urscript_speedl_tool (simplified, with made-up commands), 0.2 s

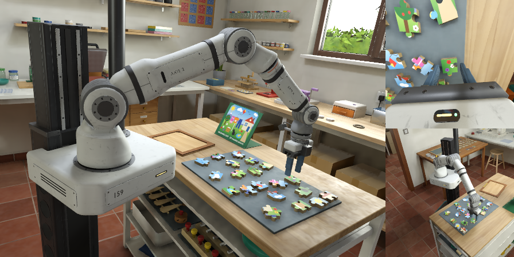R 412 457 974, 0 100 1, 81 0 58, 51. Base. Camera 507, 2 31 95, 100 -8 0

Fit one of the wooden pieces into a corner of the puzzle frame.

speedl(in_tool([-0.011, -0.001, 0.039, 0.00, 0.00, -0.04]), a=5)
rq_move(138)
set_base([0.000, 0.000, 0.00])
